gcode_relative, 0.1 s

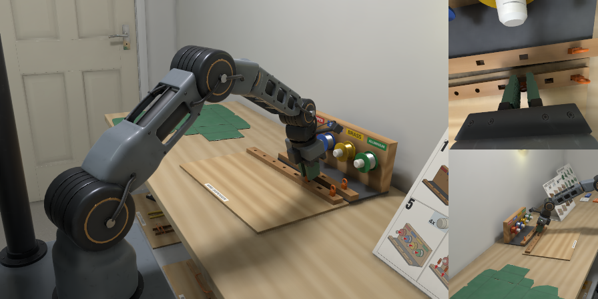R 654 186 848, 34 3 -94, 8 -100 0, 15. Base. Camera -4 -639 1314, 40 84 -37, 90 -43 2

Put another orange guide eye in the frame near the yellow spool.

G91 G1 X0.0 Y0.0 Z6.0 A0.0 B0.0 C0.0 S0.0
